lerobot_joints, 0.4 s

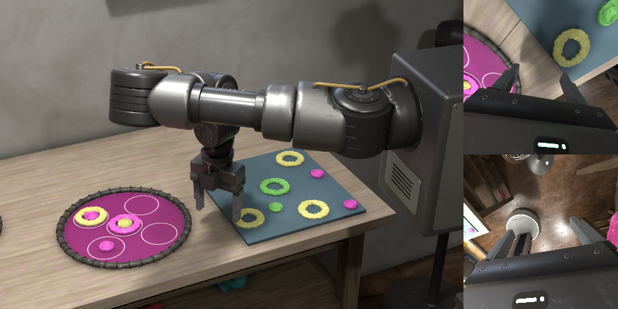R joints 147 45 -136 114 -75 33 148, 448 -378 327, 0 0 -100, 0 -100 0, 110. L joints 96 65 -116 123 -71 -9 99, 385 416 51, 0 0 -100, -72 -69 0, 82. Torso joints 724. Camera -933 779 1010, 82 -25 -51, -29 -96 -1
{"right_j1.pos": 146.9, "right_j2.pos": 45.3, "right_j3.pos": -135.6, "right_j4.pos": 114.3, "right_j5.pos": -74.9, "right_j6.pos": 33.3, "right_j7.pos": 147.8, "right_grip.pos": 100, "left_j1.pos": 95.9, "left_j2.pos": 65.3, "left_j3.pos": -116.0, "left_j4.pos": 122.7, "left_j5.pos": -71.0, "left_j6.pos": -9.1, "left_j7.pos": 99.0, "left_grip.pos": 75, "t1.pos": 724.5}

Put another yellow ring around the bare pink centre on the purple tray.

{"right_j1.pos": 147.0, "right_j2.pos": 45.3, "right_j3.pos": -135.5, "right_j4.pos": 114.4, "right_j5.pos": -74.9, "right_j6.pos": 33.3, "right_j7.pos": 148.0, "right_grip.pos": 100, "left_j1.pos": 93.7, "left_j2.pos": 55.2, "left_j3.pos": -114.4, "left_j4.pos": 128.1, "left_j5.pos": -71.6, "left_j6.pos": -11.3, "left_j7.pos": 112.7, "left_grip.pos": 75, "t1.pos": 724.5}
